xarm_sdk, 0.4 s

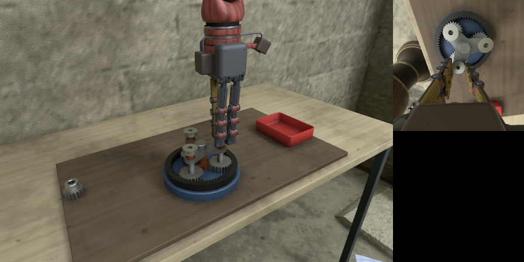R 529 -123 121, 0 0 -100, 76 -64 0, 27. Base. Camera 349 308 367, 43 -78 -46, -88 -47 -3
arm.set_servo_cartesian([529.3, -122.7, 121.1, -179.8, -0.2, 49.8])
arm.set_gripper_position(172)
base.move(0.0, 0.0, 0.0)

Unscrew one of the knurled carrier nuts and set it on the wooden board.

arm.set_servo_cartesian([529.8, -123.0, 121.5, -180.0, 0.3, 103.6])
arm.set_gripper_position(117)
